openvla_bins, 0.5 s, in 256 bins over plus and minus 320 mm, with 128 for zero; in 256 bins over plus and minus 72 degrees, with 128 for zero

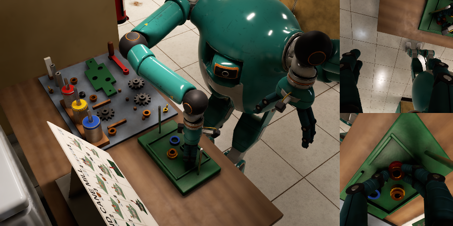R 68 132 1079, -2 69 72, -13 72 -68, 21, tips 0 -20 145, 12 17 146, -12 19 147. L 289 29 838, -2 69 73, -70 -53 48, 126, tips 0 75 145, 12 -74 147, -12 -74 147. Base. Camera 928, 2 -69 -73

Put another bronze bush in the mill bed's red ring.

125 113 113 128 127 127 74 128 125 128 128 132 128 128 132 128 128 128 128 128 128 128 255 128 128 128 128 128 128 128 128 128 128 128 128
